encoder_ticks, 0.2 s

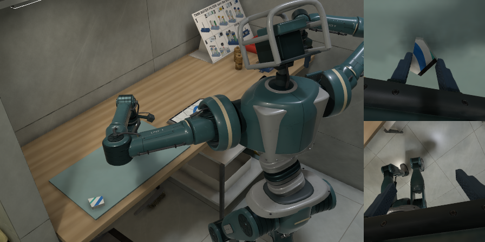R joints 147 65 -114 129 -55 99 -119, 292 -253 265, 0 0 -100, 0 -100 0, 110. L joints 69 90 -75 112 -92 85 -100, 353 442 58, 0 0 -100, -84 55 0, 44. Torso joints 363. Base. Camera -832 646 1033, 76 -27 -59, -37 -93 -6
3722,2791,749,3513,1425,3171,696,110,2829,3071,1199,3328,998,3011,905,44,363,0,0,2048

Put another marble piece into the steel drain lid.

3722,2792,749,3514,1425,3170,696,110,2858,2994,1191,3360,981,3043,1006,36,363,0,0,2048
